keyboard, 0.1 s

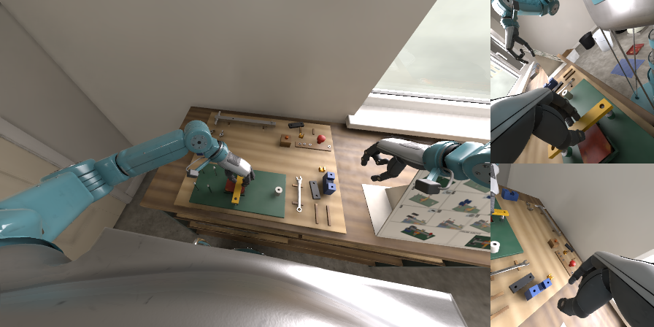R 344 389 227, 0 100 0, -18 0 98, 19, tips 15 23 124, 15 71 126, 7 43 74. L -20 514 253, 1 100 0, -99 1 16, 16, tips 16 -30 125, 24 -61 125, 6 -62 125. Base. Camera 588, 0 85 53, 100 0 0

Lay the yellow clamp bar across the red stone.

L> f2 x14
